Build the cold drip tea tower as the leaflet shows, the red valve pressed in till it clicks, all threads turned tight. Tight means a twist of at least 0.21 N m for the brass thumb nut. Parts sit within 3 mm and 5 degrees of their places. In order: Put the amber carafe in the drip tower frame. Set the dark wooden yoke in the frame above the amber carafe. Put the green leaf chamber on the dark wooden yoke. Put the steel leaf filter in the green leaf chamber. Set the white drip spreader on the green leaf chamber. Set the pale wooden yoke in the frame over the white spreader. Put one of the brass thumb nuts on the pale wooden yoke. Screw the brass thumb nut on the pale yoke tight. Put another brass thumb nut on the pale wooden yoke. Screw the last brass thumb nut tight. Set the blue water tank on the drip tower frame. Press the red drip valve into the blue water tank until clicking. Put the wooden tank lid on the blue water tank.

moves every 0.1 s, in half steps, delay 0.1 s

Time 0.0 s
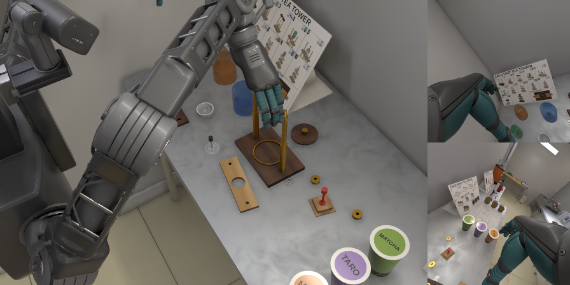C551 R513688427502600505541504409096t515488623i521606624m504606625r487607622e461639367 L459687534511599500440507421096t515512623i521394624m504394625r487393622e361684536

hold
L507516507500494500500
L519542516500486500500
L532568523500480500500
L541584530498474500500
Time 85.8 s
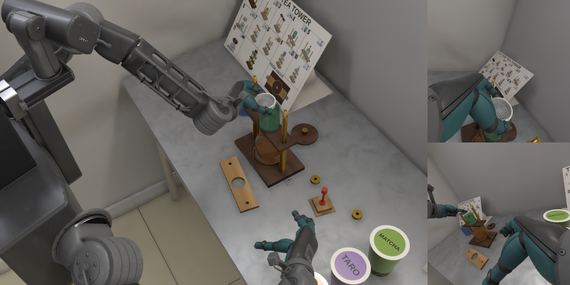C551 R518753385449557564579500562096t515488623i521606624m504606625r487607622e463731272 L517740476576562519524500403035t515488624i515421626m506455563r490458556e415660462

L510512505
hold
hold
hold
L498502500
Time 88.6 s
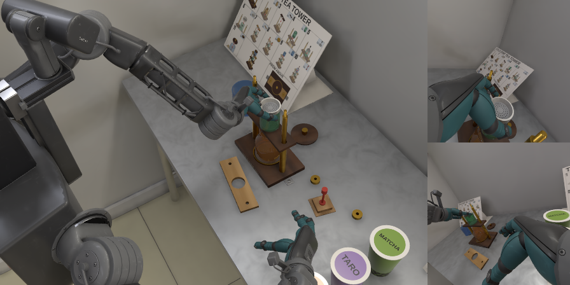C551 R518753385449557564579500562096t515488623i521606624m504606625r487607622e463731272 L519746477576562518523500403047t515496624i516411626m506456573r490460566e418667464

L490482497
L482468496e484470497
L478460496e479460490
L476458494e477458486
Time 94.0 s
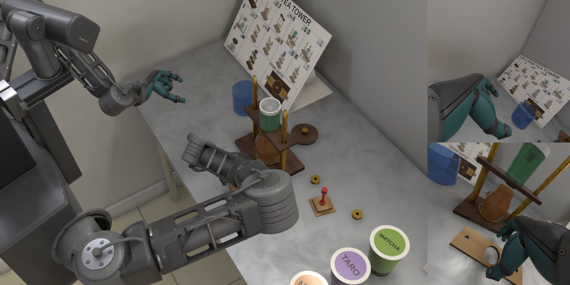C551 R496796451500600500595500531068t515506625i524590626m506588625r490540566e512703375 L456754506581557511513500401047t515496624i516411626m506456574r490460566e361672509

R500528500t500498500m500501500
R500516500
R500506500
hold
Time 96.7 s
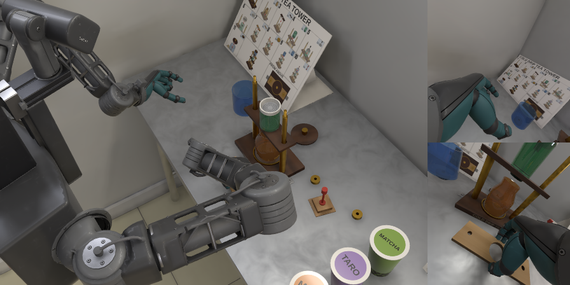C551 R496800451501600500595499531051t515514624i524579625m506580625r490540562e511706376 L456754506581557511513500401047t515496624i516411626m506456574r490460566e361672509

Rr500500497
R500500498
R500484498r500501497
R502462500
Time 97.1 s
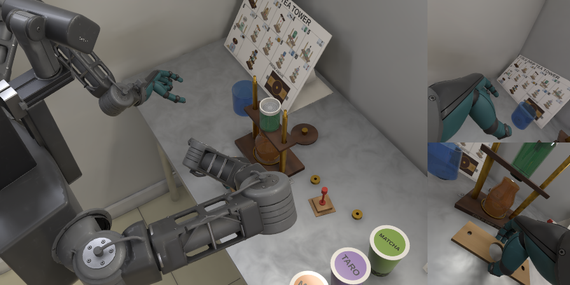C551 R496800451501600500595499531051t515514624i524579625m506579625r491540559e512706376 L456754506581557511513500401047t515496624i516411626m506456574r490460566e361672509

R504434504
R504416504498500500500r499501499
R507400509
R509392511498498500500
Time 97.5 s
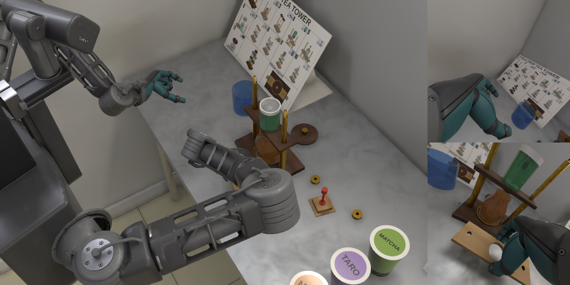C551 R496786452501600499595500531051t515514624i524579625m506579625r490542557e513697372 L456754506581557511513500401047t515496624i516411626m506456574r490460566e361672509

R511388513
R513388515498498500500r500501499e495440484
R515390517500496500500
R518390520
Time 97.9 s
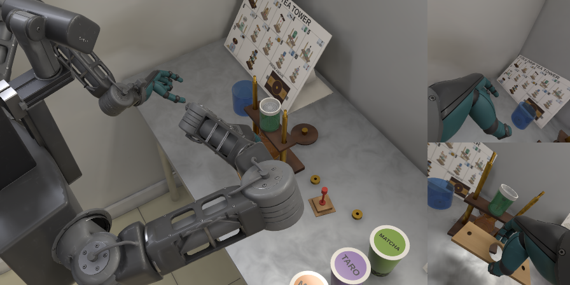C551 R499762455501600499594500533051t515514624i524579625m506579625r489543556e512684368 L456754506581557511513500401047t515496624i516411626m506456574r490460566e361672509

R520392522500496500500
R524392526500494500500
R529396531502492500500
R537402537502492500500
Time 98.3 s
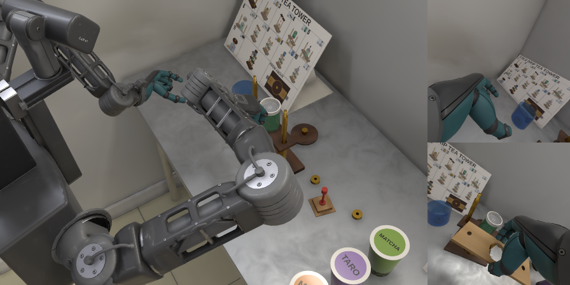C551 R503742459501600499593500536051t515514624i524579625m506579625r490543556e511678366 L456754506581557511513500401047t515496624i516411626m506456574r490460566e361672509

R546416548502490500500
R553434557502488500500
R555468559500488500500
R547504552500490500500
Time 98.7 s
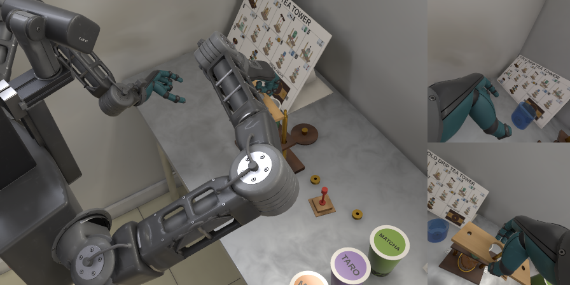C551 R512723469500600500591500542051t515514624i524579625m506579625r490543556e509674368 L456754506581557511513500401047t515496624i516411626m506456574r490460566e361672509

R531530535500492500500
R516538518500496498500
R505526507
R502510502
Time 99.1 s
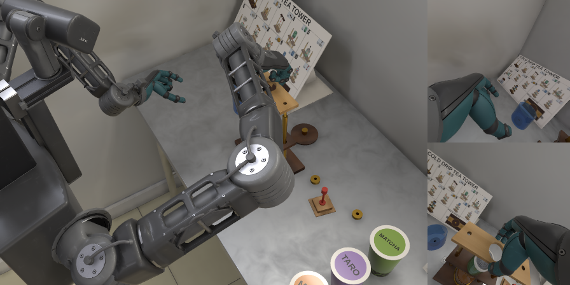C551 R520728476500600499588500548051t515514624i524579625m506579625r490543556e508678374 L456754506581557511513500401047t515496624i516411626m506456574r490460566e361672509

hold
hold
hold
R500504498502500500500
R500506498506500501500
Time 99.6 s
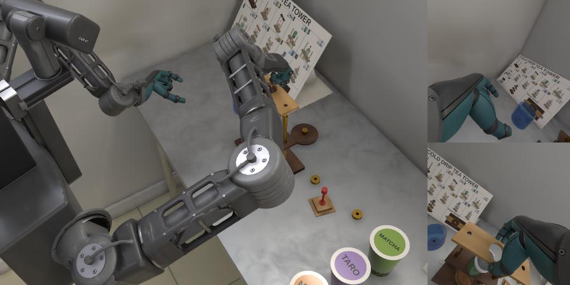C551 R520728477500600500588500548051t515514624i524579625m506579625r490543556e508678373 L456754506581557511513500401047t515496624i516411626m506456574r490460566e361672509

R500508498
R500508500
R502506500
R504504502
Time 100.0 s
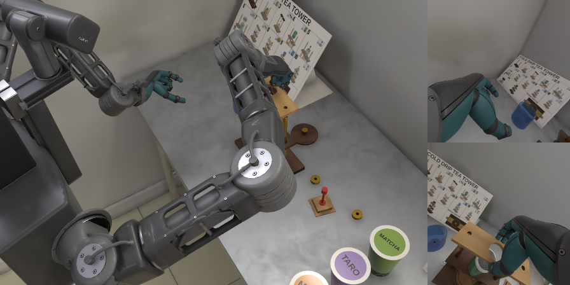C551 R520730476500600502588499548051t515514624i524579625m506579625r490543556e509679372 L456754506581557511513500401047t515496624i516411626m506456574r490460566e361672509

R502504502
R498504502
R498504500
R498504498
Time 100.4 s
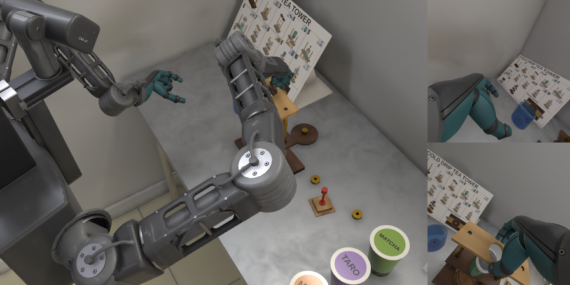C551 R520731477500600502588499548051t515514624i524579626m506579625r490543556e509679373 L456754506581557511513500401047t515496624i516411626m506456574r490460566e361672509

R498502496
R500502496
R504500498
R504502500
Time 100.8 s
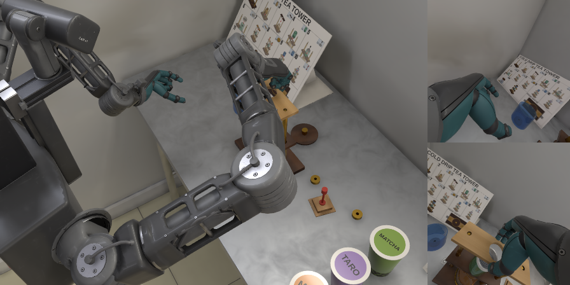C551 R520732476500600502588499548051t515514624i524579626m506579625r490543556e509679372 L456754506581557511513500401047t515496624i516411626m506456574r490460566e361672509

hold
R500502502
hold
hold
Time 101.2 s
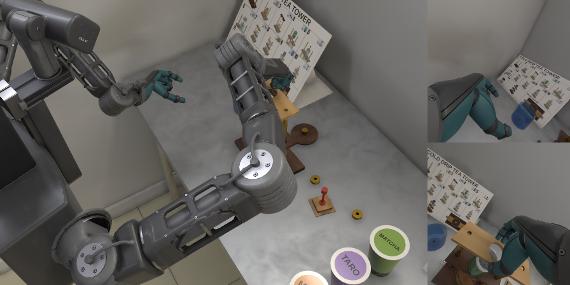C551 R520732476500600502588499548051t515514624i524579626m507579625r490543556e509680372 L456754506581557511513500401047t515496624i516411626m506456574r490460566e361672509

hold
R500508500
R500516500
R500518500498500500500e498498504
R498514500
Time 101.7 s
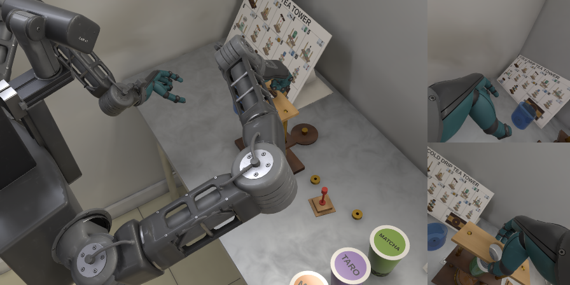C551 R520734476500600502588499548051t515514624i524579626m507579625r490543556e509680373 L456754506581557511513500401047t515496624i516411626m506456574r490460566e361672509

R498508500
R500504500
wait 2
Rt500512499i499494499m500495499
Rt501500500i500500501m500499500
Rt500498500i500502500m500502500
Rt500496500i500504500m500504500
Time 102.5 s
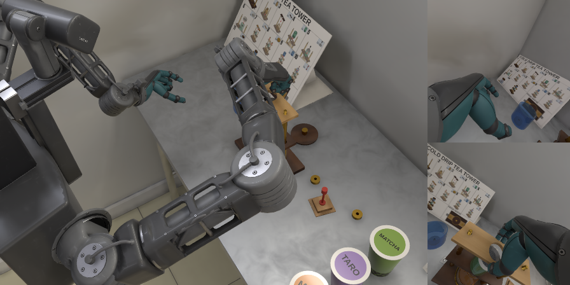C551 R520736476500600502588499548053t515512624i524580626m507580625r490543556e509680373 L456754506581557511513500401047t515496624i516411626m506456574r490460566e361672509

Rt500491500i500510499m500510500r500499502
Rr500498506
Rt500495500i500505500m500505500r500498508
Rt500499500r500498506
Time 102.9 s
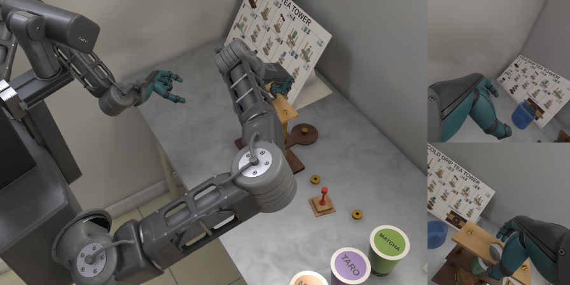C551 R520736476500600501588499548071t515504624i524589625m507589625r490541559e509680373 L456754506581557511513500401047t515496624i516411626m506456574r490460566e361672509

Rt500501500r500499504
Rr500500503
hold
hold
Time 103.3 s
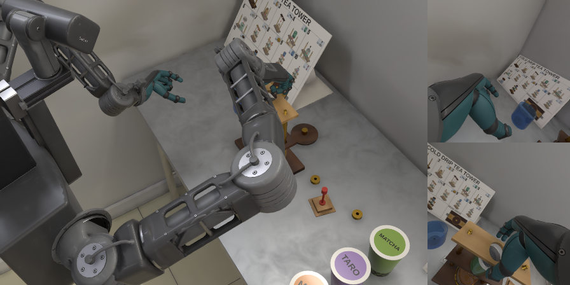C551 R520736476500600501588499548071t515504624i524589626m507589625r490540565e509680373 L456754506581557511513500401047t515496624i516411626m506456574r490460566e361672509

R500492500
R500480500
R500468500
R500464500
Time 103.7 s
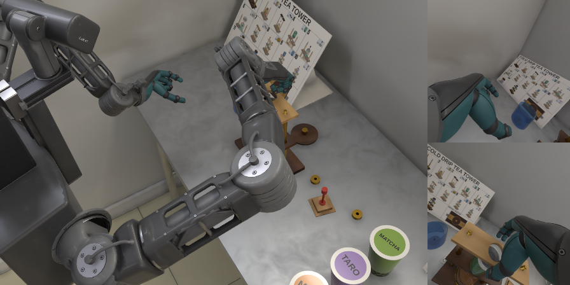C551 R520734476500600501588499548070t515504624i524589626m507589625r490541566e509679373 L456754506581557511513500401047t515496624i516411626m506456574r490460566e361672509

R500472500
hold
hold
R500500500
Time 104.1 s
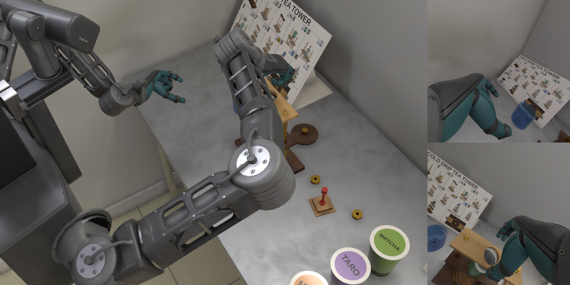C551 R520728476500600502588499548070t515504624i524589626m507589625r490541566e508677372 L456754506581557511513500401047t515496624i516411626m506456574r490460566e361672509

hold
Ri500501500m500499500
Rt500496500i498505500m499487497
Rt500490500i495511500m498466481
Rt500486499i494513499m499460463
Rt500488499i494510498m501470459
